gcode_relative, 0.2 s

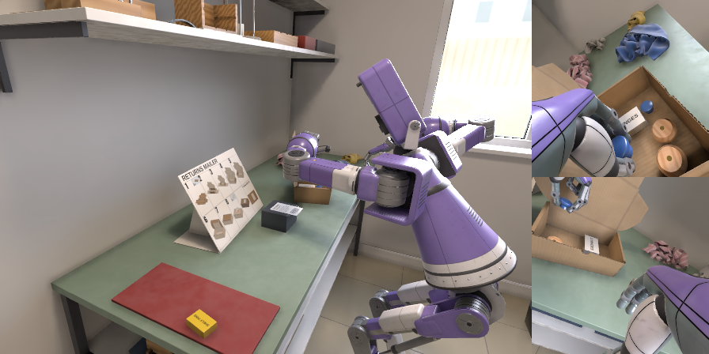R 351 -390 950, 0 1 -100, 100 8 0, 59, tips 15 10 124, 21 84 125, 4 84 125, -12 84 122. L 560 -134 926, -1 1 -100, -56 83 1, 17, tips 15 -28 124, 24 -59 125, 6 -60 126, -10 -42 57. Base. Camera -183 1051 1410, 61 -71 -34, -75 -66 2

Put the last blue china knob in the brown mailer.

T1 G91 G1 X0.0 Y0.0 Z0.0 A0.0 B0.0 C0.0 S59.6
T2 G91 G1 X10.0 Y-9.4 Z-41.1 A0.0 B0.1 C-0.7 S2.4
